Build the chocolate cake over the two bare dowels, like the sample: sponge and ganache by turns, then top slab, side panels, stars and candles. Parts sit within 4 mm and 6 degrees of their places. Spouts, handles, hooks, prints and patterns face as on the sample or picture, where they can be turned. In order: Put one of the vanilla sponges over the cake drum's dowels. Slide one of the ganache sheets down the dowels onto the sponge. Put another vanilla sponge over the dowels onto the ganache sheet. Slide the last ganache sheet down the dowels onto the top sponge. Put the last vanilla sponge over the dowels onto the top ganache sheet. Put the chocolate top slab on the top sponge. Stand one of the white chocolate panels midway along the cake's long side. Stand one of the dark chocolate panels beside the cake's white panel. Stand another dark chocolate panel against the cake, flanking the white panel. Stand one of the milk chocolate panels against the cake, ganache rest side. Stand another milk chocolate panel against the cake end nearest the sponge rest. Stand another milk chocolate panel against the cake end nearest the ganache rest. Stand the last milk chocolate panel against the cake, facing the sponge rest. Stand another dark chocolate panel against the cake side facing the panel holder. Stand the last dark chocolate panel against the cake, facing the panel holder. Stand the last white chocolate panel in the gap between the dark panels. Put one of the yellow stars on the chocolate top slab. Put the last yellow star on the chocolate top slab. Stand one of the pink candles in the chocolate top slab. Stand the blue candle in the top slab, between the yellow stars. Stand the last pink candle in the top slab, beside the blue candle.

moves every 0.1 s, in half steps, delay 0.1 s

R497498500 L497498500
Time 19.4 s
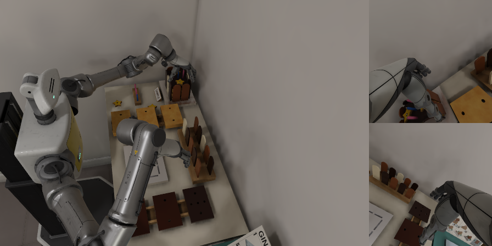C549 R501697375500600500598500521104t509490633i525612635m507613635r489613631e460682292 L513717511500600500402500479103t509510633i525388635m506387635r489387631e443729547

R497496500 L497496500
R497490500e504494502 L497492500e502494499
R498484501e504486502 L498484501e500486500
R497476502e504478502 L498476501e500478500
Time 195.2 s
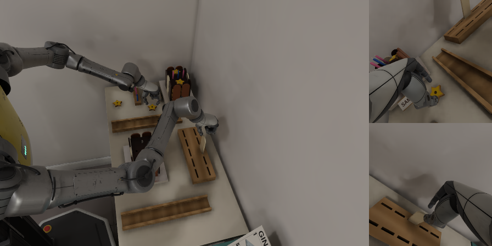C549 R542731438500600500597500525009t516533634i516569636m507547580r489543571e474688353 L475763513500600499400500492025t514478634i517421635m507453580r489457571e366683499

hold
hold
hold
hold
R499498496 L500498497
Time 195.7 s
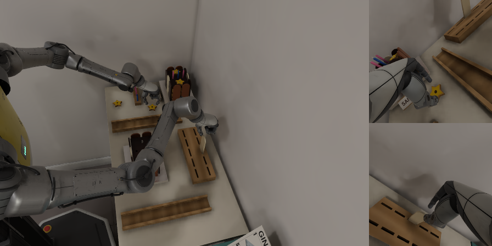C549 R542731438500600500597500525009t516533634i516569636m507547580r489543571e474688353 L474763513500600500400500491025t514478634i517421635m507453580r489457571e366683499

R501498494
L499496496
hold
hold
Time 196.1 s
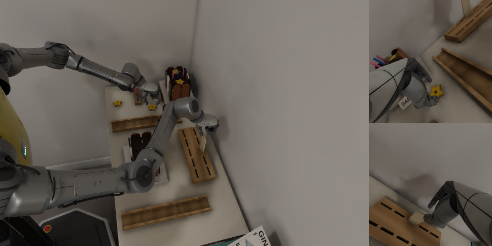C549 R542731437500600500597500525009t516533634i516569636m507547580r489543571e474688353 L475763512500600500400500491025t514478634i517421635m507453580r489457571e367683499

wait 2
R498506497
R498516497
R498528497
R498536497t500501500i500498500
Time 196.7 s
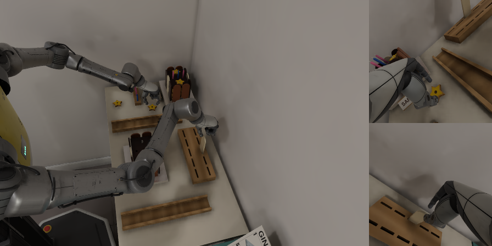C549 R542734437500600500597500525009t516533634i516569636m507547580r489543571e473689353 L475763512500600500400500491025t514478634i517421635m507453580r489457571e367683499

R498532497
R499522498t501510497i502490497m500500498r500500499
Rt500501500i500498500m500499500r500500501
R499500496t499500500i500499500
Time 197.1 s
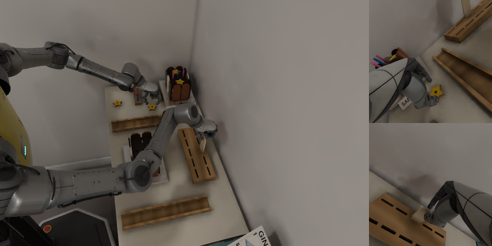C549 R542740438500600500597500525000t517538633i518562634m507547579r489543571e471690354 L475763512500600500400500491025t514478634i517421635m507453580r489457571e367683499

Rt500508498i501491497m500500499r500500499
Rt500498501i500500501m500501500r501500500
R498498497t500500501i500499501r501500500
Rt500503499i501498499
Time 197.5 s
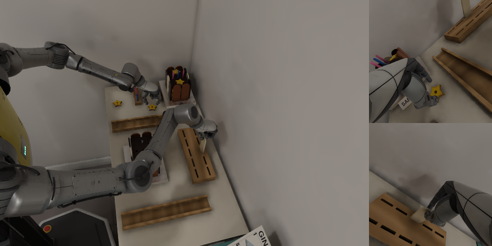C549 R542740437500600500597500525001t516537634i517562635m507547580r490543571e471690354 L475763512500600500400500491025t514478634i517421635m507453580r489457571e367683499

Rt502521493i503481492m500500497r499500497
Rt504532486i506471485r499500497
Rt504531486i506472485m500500497r499500497
Rt503529486m500500497r500500497
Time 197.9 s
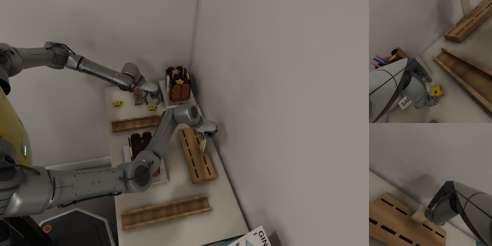C549 R542740438500600500597500525000t517542633i518558634m507548577r489543568e471690354 L475763512500600500400500491025t514478634i517421635m507453580r489457571e367683499

Rt503529486m500500497r500500497
Rt503529486m500500497r500500497
Rt503529486m500500497r500501497
Rt503529486m500500497r500501497
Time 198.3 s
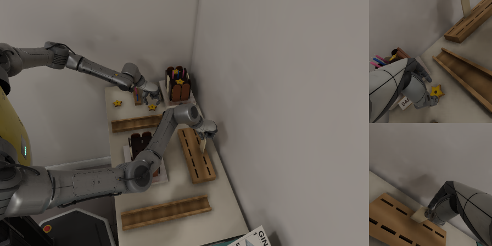C549 R542740438500600500597500525000t517542633i518558634m507548573r489544564e471690354 L475763512500600500400500491025t514478634i517421635m507453580r489457571e367683499

R498490497t503529486m500500497r500501497
R498478497t503529486m500500497
R497460495t503529486m500500497r500501498
R494442495t503529486m500501497
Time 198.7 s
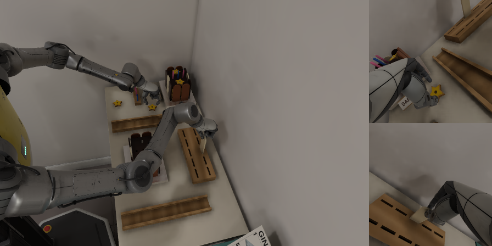C549 R542736437500600500597500525000t517542633i518558634m507548570r489545561e472690353 L475763512500600500400500491025t514478634i517421635m507453580r489457571e367683499

R477438492t503529486r500502499e511492492
R448450485t503529486e502512479
R419470476499500498500t503529486e489534466
R399486471500500497500t503529486e491538455
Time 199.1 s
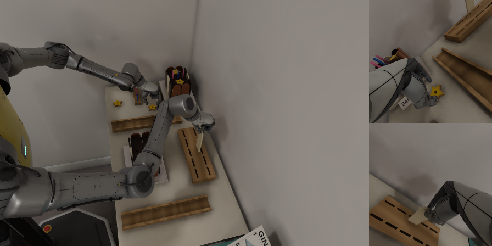C549 R532726435502600501597498525000t517542633i518558634m507549568r489547560e472693347 L475763512500600500400500491025t514478634i517421635m507453580r489457571e367683499

R390494470t503529486e498530448
R387500467500500500500t503529486e495526455
R391504467499500498500t503529486e481532467 L500498497
R398506469t503529486e472536478
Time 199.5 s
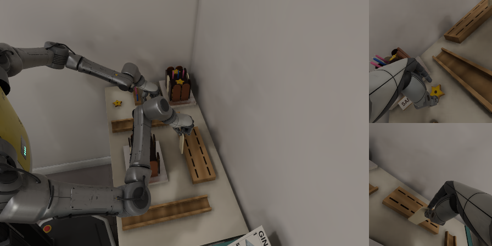C549 R510725429504600502597495525000t517542633i518558634m507549568r489547560e470701337 L475763512500600500400500491025t514478634i517421635m507453580r489457571e367683499

R417506476t502529486e474530487
R441504483498500501500t502529486e481518494
R468502489t502529486
R488502494t502529486
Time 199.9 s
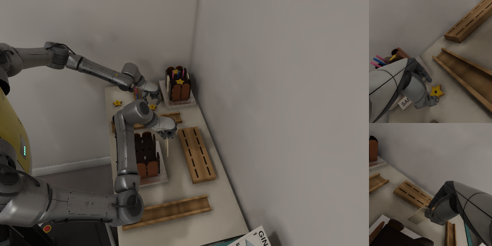C549 R497726425505600501597495525000t517542633i518558634m507549568r489547560e466706334 L475763513500600500400500491025t514478634i517421635m507453580r489457571e367683499

Rt502529486
Rt502529486
Rt502529486
Rt502529486
Rt502529486
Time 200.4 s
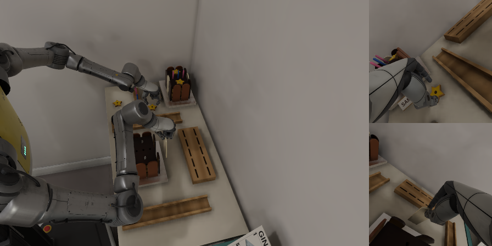C549 R496726425504600501597496525000t517542633i518558634m507549568r489547560e465706334 L475763512500600500400500491025t514478634i517421635m507453580r489457571e367683499

Rt502529486
Rt502529486
Rt502529486
Rt502529486
Rt502529486
R492500496t502529486
R484508494t502529486
R470520489501502502500t502529486
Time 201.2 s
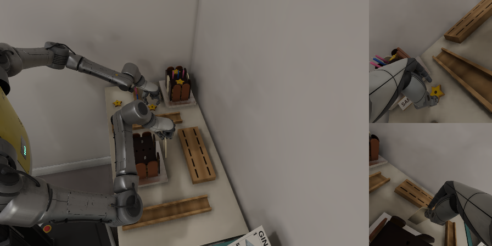C549 R495727425504600501597496525000t517542633i518558634m507549568r489547560e465707334 L475763512500600500400500491025t514478634i517421635m507453580r489457571e367683499

R455530485500504503500t502529486
R455532485500504503500t502529486
R469528490t502529486
R484522494t502529486
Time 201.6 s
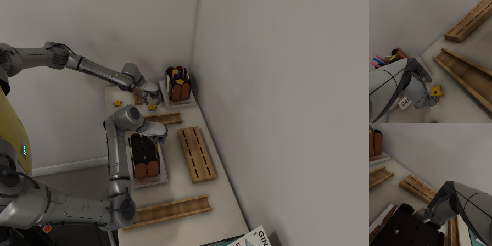C549 R487734423503600501597497523000t517542633i518558634m507549568r489547560e459711332 L475763512500600500400500491025t514478634i517421635m507453580r489457571e367683499

R495514496t502529486
R500510497t502529486
R500510497t502529486
R498508497t502529486
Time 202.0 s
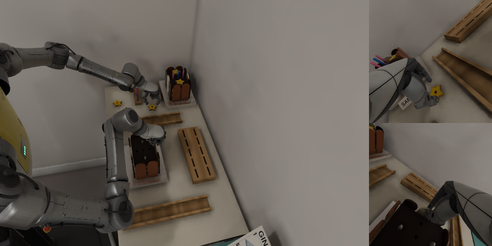C549 R487737423503600501597497523000t517542633i518558634m507549568r489547560e458712331 L475763512500600500400500491025t514478634i517421635m507453580r489457571e367683499

R498502497t502529486
Rt501529486
Rt501529486
Rt501529486
R500500497t501529486 L499500496500502500500
R499504496t501529486 L499508496500504500500
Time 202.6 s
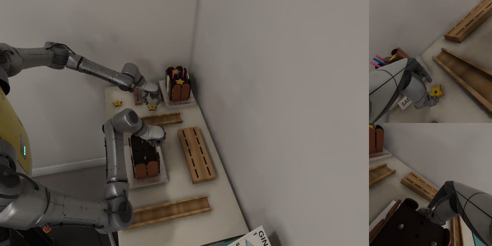C549 R486738423503600501597497523000t517542633i518558634m507549568r489547560e458713331 L475763512500600500400500492025t514478634i517421635m507453580r489457571e367683499

R498510497t501529486 L500518497503506500500
R498510497500500497500t501529486e504498499 L500528497503506500500
R498506497t500515494i503485494 L499530498500504500500t501497500i500503500
R500502497t500501500i500499500 L499524498t500496500
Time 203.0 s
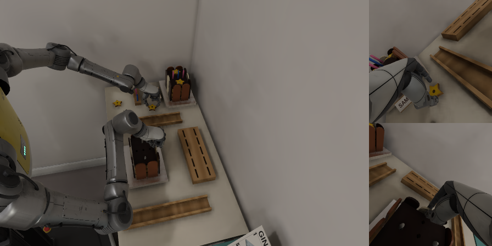C549 R486740422504600501597496523000t517542633i518558634m507549568r489547560e458713330 L475768512500600500400500496025t514478634i517421635m507453580r489457571e370684498

Rt500499500i500501500 L499512498t501485497i501514497m500500498r500500498
L498504497t500499500i499501500m500500501r500500501
Rt500500499i500500499 Lt500494499i500506499m500499500r500499500
Rt500499499i500500499 Lt500489498i501512498m500500497r500500497
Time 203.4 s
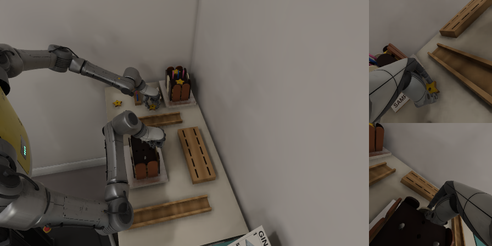C549 R487740422504600501597496523000t517540633i518560634m507549568r489547560e458713330 L475771513500600500400500496016t515472633i516426635m507453579r489457571e370685497

Rt500498500i500502500 Lt502477494i504523493r500500497
Ri499502500 Lt503470489i505529488m500500497r500500497
Lt503470488m500500497r500500497
Rt499498501i499502501m500501503r500498504 Lt502475492i502524492m500500497
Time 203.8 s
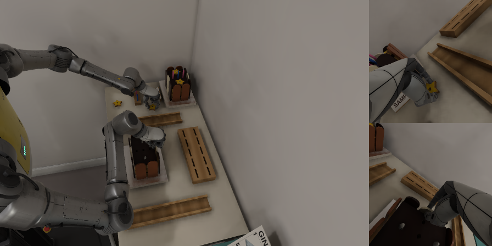C549 R487740422504600501597496523001t517538633i518562634m507549568r489547560e458713330 L475771513500600500400500496012t515470633i519429635m507453576r489456568e370685497

Rt499497501i499503501m500498507r500499505 Lt501484496i499516496m500500497r500500497
Ri499503501m500496507r500499506 Lt501487497i498513497m500500497r500499497
R498498497m500499507r500499506 L498496497t501486496i500514496m500500497r500499497
R495496496t500499500i500502500r500499505 L499486496t501486496m500500497r500499497
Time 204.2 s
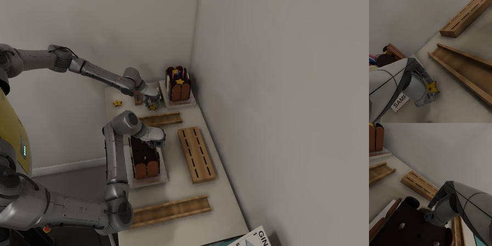C549 R487740422504600501597496523004t516536634i517565635m507546575r489545566e458713330 L475771512500600500400500496013t515470634i517428635m507453572r489456564e370685497

R492494496i500501500m500501504r500499504 L500470490
R495484496r500499502 L500450473500502500500t501486496m500499498r500499498
R497472495 L500436448
R499454491m499500501 L503432427500502500500t502484496i503516495m500499499r500498499
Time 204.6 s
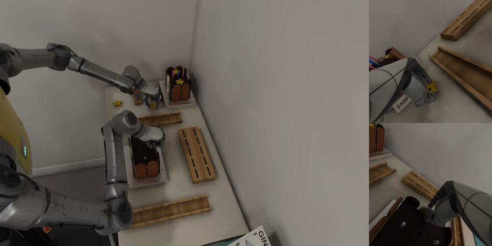C549 R486738422504600501597496523006t516535634i517567635m507547579r489544571e458713330 L475764509500600500400500496013t515470633i516428635m507452569r489455561e367683499

R502444482t499497500i499503500 L504436412500502500500t502481495i503519494m500499499
R509450454t499494500i499506500m500500501e520492476 L504442404500504500500t502477493i503522492e498498501
R514464426500500503500t498491500i499509500e519498447 L503446400t503473491i504525491
R518478404t498489500i500511500e515504424 L503448397498504501500t503470489i505528489
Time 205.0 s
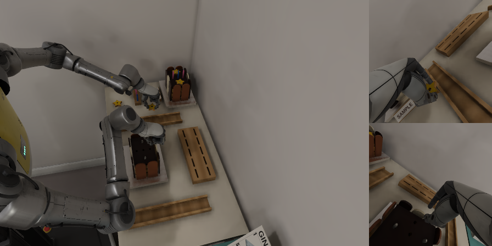C549 R487728416504600501597496523011t515531634i516570635m507547580r489543571e461712325 L476751491500600501400500498013t515470634i516429635m507451568r489453560e364683499

R518488394500498503500t498489500i500511500e508504411 L505450396498504501500t504467487i506531487
R519496391t498489500i500511500e502502403 L503452397500504500500t504468487
R520500393t499491500i500510500e499500401 L503456397500504500500t504468487
R520502393498500501500t499494500i500506500e495496399 L502460396t504468487
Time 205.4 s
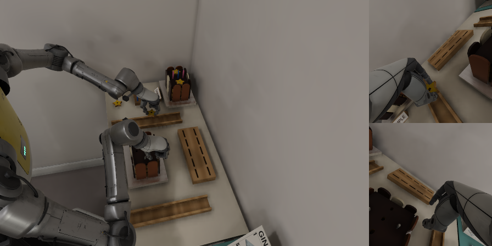C549 R491726394502600501597498524032t513518634i516584635m507547580r489543571e462713304 L477741469501600501400501501013t515469633i516429635m507451567r489453560e368686497

R519504396498498504500e489490398 L503462393498504501500t504468488
R519506401e487486402 L501464394t504468488
R517506412 L500468392500504500500t503468487
R511504436 L497478392t503468487
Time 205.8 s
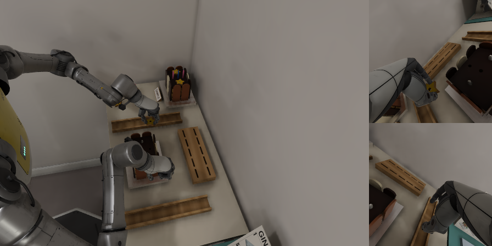C549 R495727373500600501597500525038t512513634i516588635m507547580r489543571e459710283 L478733447500600500400500503013t515469634i516429635m507451567r489453560e377691491

R507502461 L496486390500504500500t503468487
R503500483 L494498391t503468487
L493506393498504501500t503468487
L491514401t503468487e541530447
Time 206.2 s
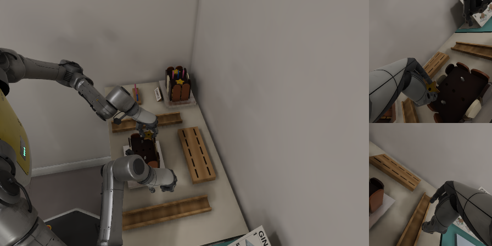C549 R497728366500600501597500525038t512513634i516588635m507547580r489543571e457709278 L477731424500600500400500505013t515469634i516429635m507451567r489453560e386699480

R497498500 L489516412500502500500t503468487
L489514436t503468487
L491510460t502471489i505528489
L496504483t502475491i505525491
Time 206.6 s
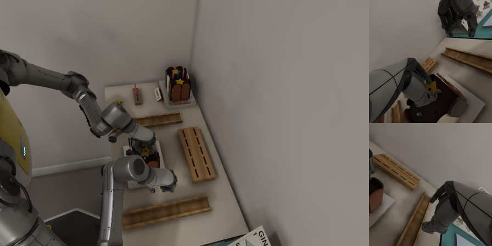C549 R497728365500600500597500525038t512513634i516588635m507547580r489543571e457709278 L476734407500600500400500506013t515469633i516429635m507451567r489453560e391704472

L498502497t501483495i503517495m500500499r499500499
Lt500487496i502514496
Lt501487496
Lt501486496m500500501r500500501
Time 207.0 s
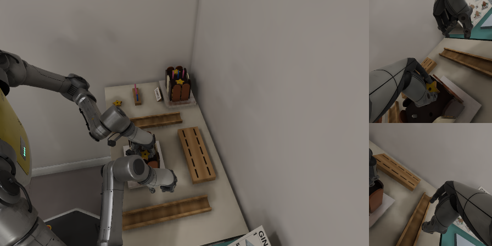C549 R497728366500600500597500525038t512513634i516588635m507547580r489543571e457709278 L476735406500600500400500506014t515470634i517429635m507451567r488453559e391704471

Lt501485496i502513496
R496498501 L497498502t500485496
R497498502 Lt500485496
R497498502 L497498502t500486496
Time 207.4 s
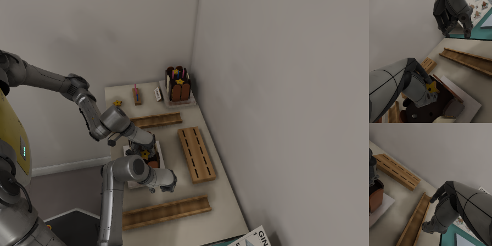C549 R497728366500600500597500525038t512513634i516588635m507547580r489543571e457709278 L476735406500600500400500506014t515470633i516429635m507451568r489453560e391704471

Lt500486496
Lt500486496
Lt500486497
Lt500486497
Lt500486496
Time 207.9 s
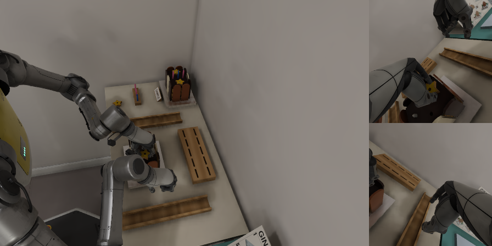C549 R497728366500600500597500525038t512513634i516588635m507547580r489543571e457709278 L476735407500600500400500506014t515470634i516429635m507451568r489453560e391704471

Lt500485496
Lt500485496
Lt500486496
Lt500486496
Lt500486496
L497500500498500501500t500486496
L499506498497496502500t500486496
L500510500496496501500t500486496
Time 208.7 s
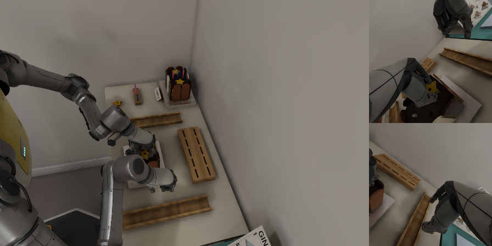C549 R497728366500600500597500525038t512513634i516588635m507547580r489543571e457709278 L476735406499600499400499506014t515470634i516429635m507451568r489453560e391704471

L500510500t500486496
L497510500t500486496
L497512500t500486496
L497510500t500486496
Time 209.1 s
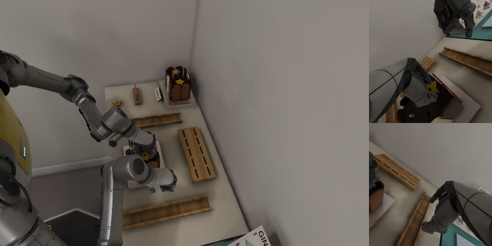C549 R497728366500600500597500525038t512513634i516588635m507547580r489543571e457709278 L476738406499600498400499505014t515470634i516429635m507451568r489453560e390706470

L497504500t500486496
Lt500486496
Lt500486496
Lt500486496
Lt500486496
Lt500486496
Lt500486496
Lt500486496
Lt500486496
Lt500485496
Lt500485496
L497500500t500486496
L497504500t500486496
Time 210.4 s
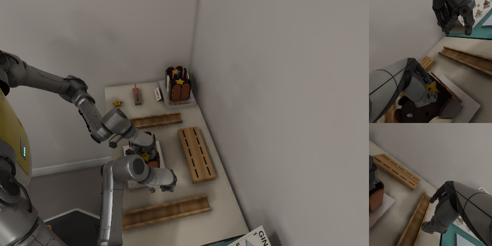C549 R497728366500600500597500525038t512513634i516588635m507547580r489543571e457709278 L476739406499600498400499505014t515470633i516429635m507451568r489453560e389706470

L497508500t500486496
L498508501t500485496
L498506501t500493498i501507498
Lt500499500i500500501
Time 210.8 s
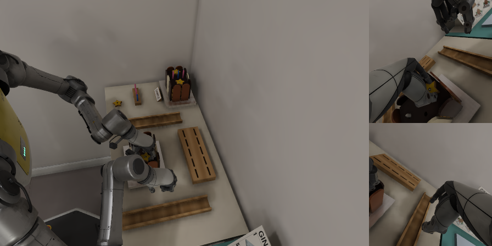C549 R497728366500600500597500525038t512513634i516588635m507547580r489543571e457709278 L476740406500600498400500505014t515470633i516428635m507451568r489453560e389706470

Lt500501500i500499500
hold
Lt500501500i500499500
Lt500501500i500499500
